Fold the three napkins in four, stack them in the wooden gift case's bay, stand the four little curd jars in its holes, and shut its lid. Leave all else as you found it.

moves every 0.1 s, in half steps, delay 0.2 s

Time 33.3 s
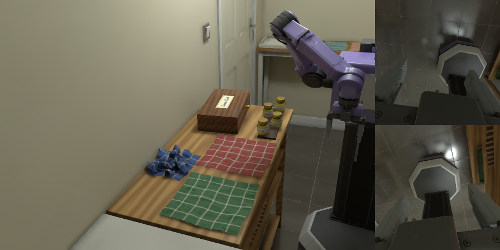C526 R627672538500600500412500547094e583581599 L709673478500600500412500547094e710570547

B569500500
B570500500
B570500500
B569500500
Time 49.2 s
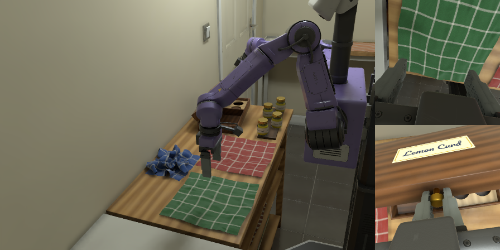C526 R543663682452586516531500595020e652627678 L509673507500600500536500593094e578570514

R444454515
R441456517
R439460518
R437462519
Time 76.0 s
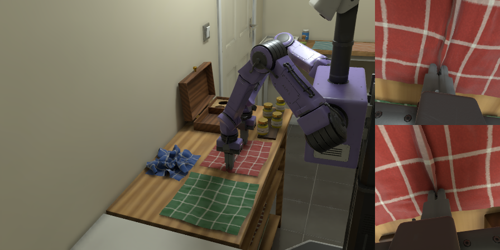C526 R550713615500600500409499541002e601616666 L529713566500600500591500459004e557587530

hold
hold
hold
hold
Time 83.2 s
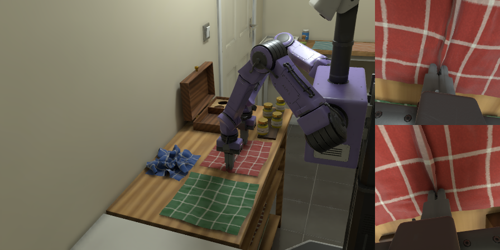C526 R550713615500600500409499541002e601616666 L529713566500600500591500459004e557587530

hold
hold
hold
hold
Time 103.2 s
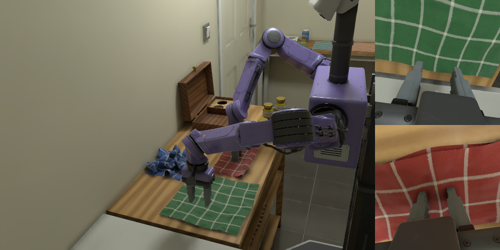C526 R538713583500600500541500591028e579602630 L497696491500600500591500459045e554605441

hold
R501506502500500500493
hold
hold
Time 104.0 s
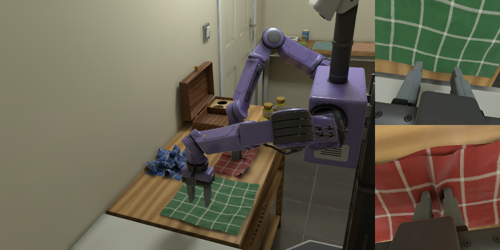C526 R538713583500600500541500591016e579601630 L497696491500600500591500459045e554605441

hold
R501506502500500500494
hold
hold
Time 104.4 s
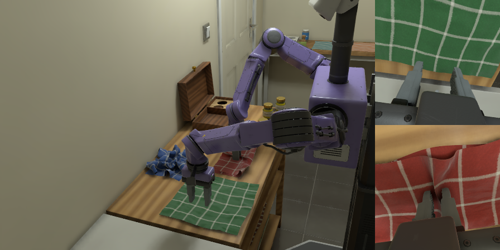C526 R538713583500600500541500591011e579601630 L497696491500600500591500459045e554605441

hold
R500506500500500500496
hold
R500506500500500500503
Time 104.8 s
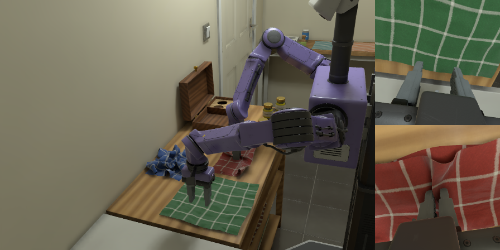C526 R538713583499600500541500591005e579601630 L497696491500600500591500459045e554605441

hold
R500506500500500500495
hold
hold
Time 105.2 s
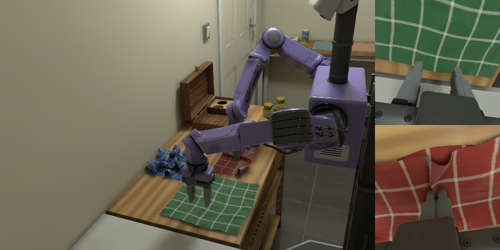C526 R538713583499600500541500591002e579601630 L497696491500600500591500459045e554605441

hold
hold
hold
hold
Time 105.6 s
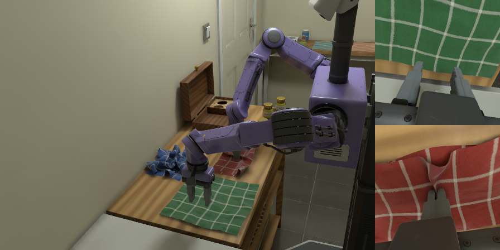C526 R538713583499600500541500591002e579601630 L497696491500600500591500459045e554605441

hold
hold
hold
hold
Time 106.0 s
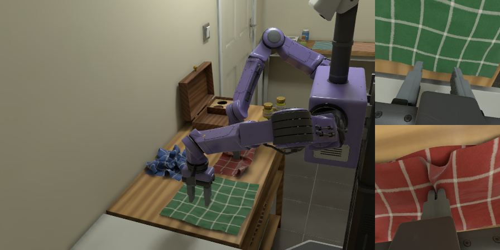C526 R538713583499600500541500591002e579601630 L497696491500600500591500459045e554605441

R500498500
R500492500
R500484500499500498500
R500472500
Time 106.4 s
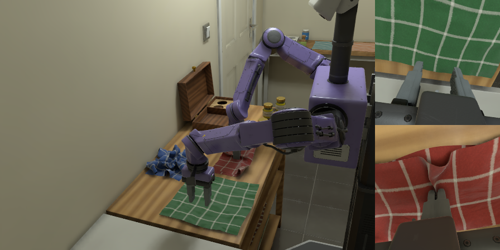C526 R538713583499600500541500591002e580601630 L497696491500600500591500459045e554605441

R502464499
R500458500
R500458500
R500462500
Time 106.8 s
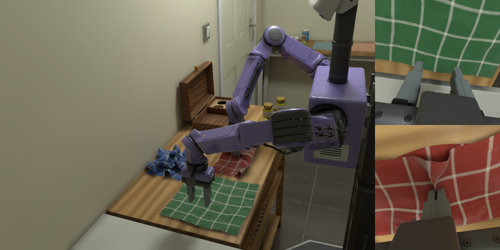C526 R538709583500600500541500591002e581600630 L497696491500600500591500459045e554605441

R500468500
R500476500e508494510
R500484500
hold
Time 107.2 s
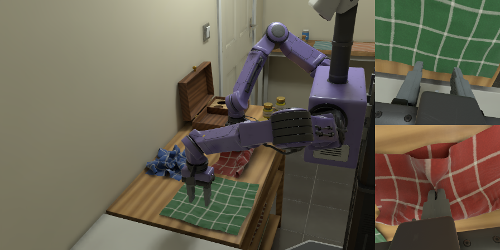C526 R538702583500600500541500591002e584596632 L497696491500600500591500459045e554605441

hold
hold
hold
hold
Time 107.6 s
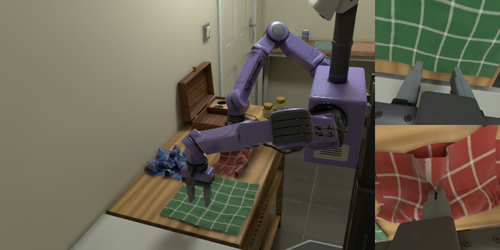C526 R538701583500600500541500591002e584596632 L497696491500600500591500459045e554605441

hold
hold
hold
hold
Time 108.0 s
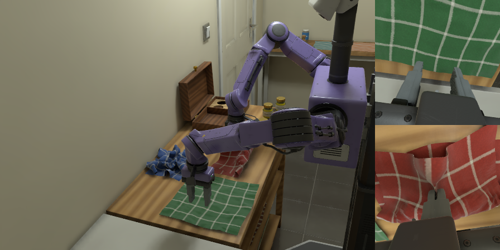C526 R538701583500600500541500591002e584596632 L497696491500600500591500459045e554605441

hold
hold
hold
R500504500
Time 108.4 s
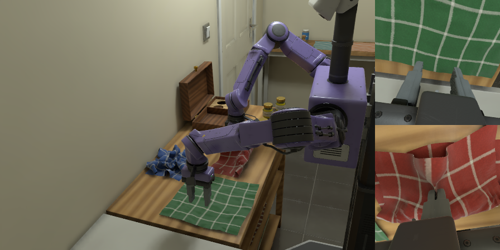C526 R538701583500600500541500591002e584596632 L497696491500600500591500459045e554605441

R502510499
R503518501
R503524501
R503530501
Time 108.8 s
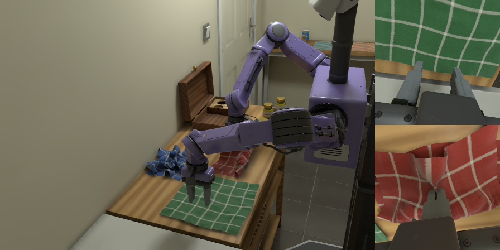C526 R538703583500600500541500591002e584597632 L497696491500600500591500459045e554605441

R503534498
R502534499
R503532498
R502526499
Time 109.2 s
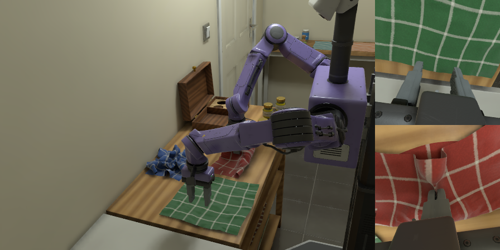C526 R539708583500600500541500591002e582598631 L497696491500600500591500459045e554605441

R502520499
R501514502
hold
hold
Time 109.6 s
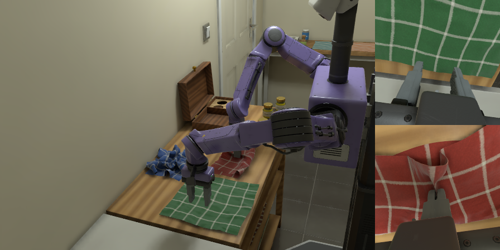C526 R539711583500600500541500591002e580600630 L497696491500600500591500459045e554605441

R500500500
hold
hold
hold
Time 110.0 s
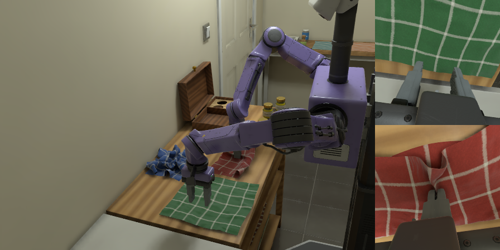C526 R539712583500600500541500591002e580600630 L497696491500600500591500459045e554605441

hold
R500502500
hold
hold
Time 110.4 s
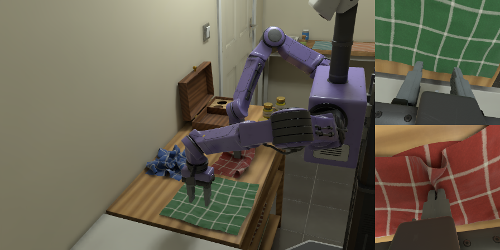C526 R539712583500600500541500591002e580600630 L497696491500600500591500459045e554605441

R500502500500502500510
R500502500500502500507
hold
R502500499
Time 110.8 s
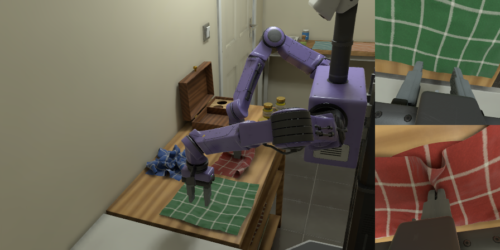C526 R539712583500600500541500591009e580600629 L497696491500600500591500459045e554605441

R502498499500500500506
R501500502
hold
R501502502
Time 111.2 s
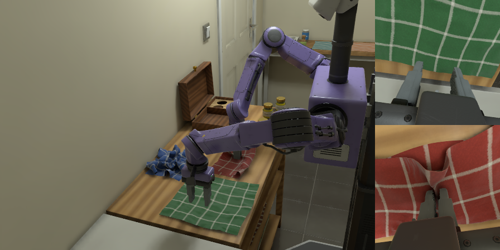C526 R539712583500600500541500591014e580600629 L497696491500600500591500459045e554605441

R500502500500500500507
R500504500
hold
R500504500
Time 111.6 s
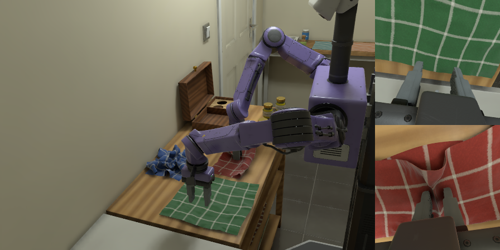C526 R539712583500600500541500591021e580600629 L497696491500600500591500459045e554605441

R500502500500500500507
R500502500
R500502500
R500504500
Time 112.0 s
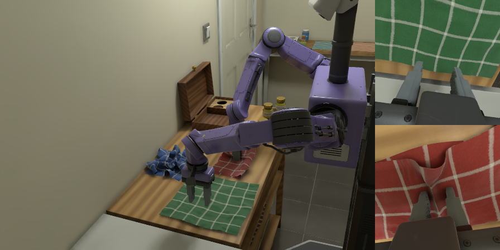C526 R539713583500600500541500591028e580601629 L497696491500600500591500459045e554605441

R500504500500500500507
hold
hold
R501502502
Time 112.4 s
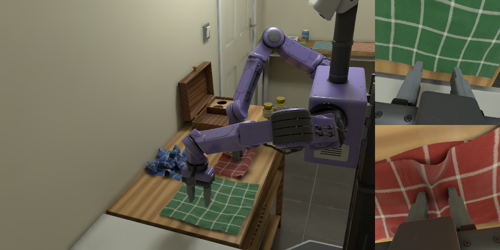C526 R539713583500600500541500591035e580601629 L497696491500600500591500459045e554605441

R500502500500500500508
hold
hold
hold
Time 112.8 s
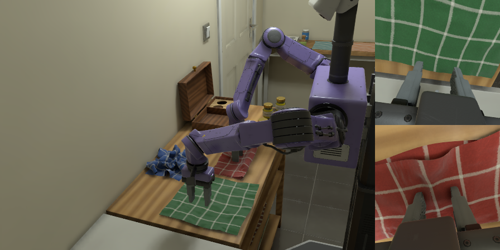C526 R539713583500600500541500591042e580601629 L497696491500600500591500459045e554605441

R501502502500500500507
hold
hold
hold
R500502500500500500507
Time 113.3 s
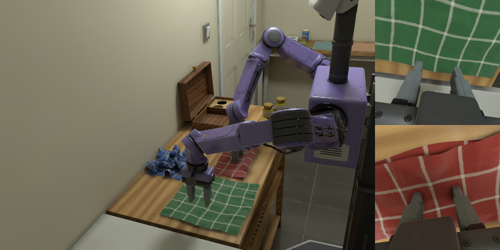C526 R539713583500600500541500591049e580600629 L497696491500600500591500459045e554605441

hold
hold
hold
hold
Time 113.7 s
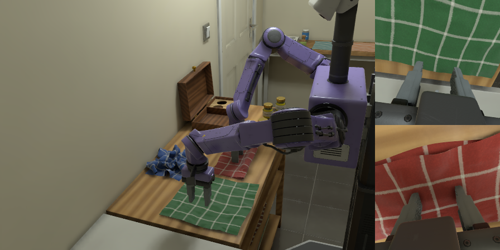C526 R539713583500600500541500591055e580600629 L497696491500600500591500459045e554605441

hold
hold
hold
hold
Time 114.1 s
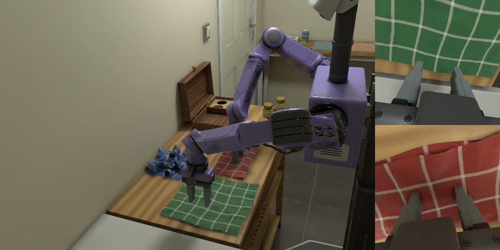C526 R539713583500600500541500591055e580600629 L497696491500600500591500459045e554605441

R500490500
R502480499500498500497
R501464497
R503452496
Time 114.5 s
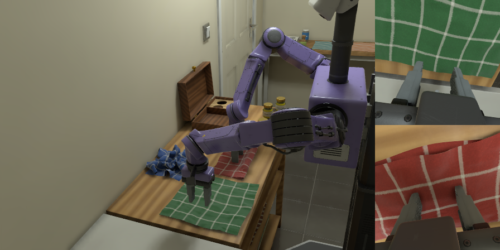C526 R539713583500600500541500591056e580600629 L497696491500600500591500459045e554605441

R503442496
R503440496
R503448496e521480513
R501458497500500500497
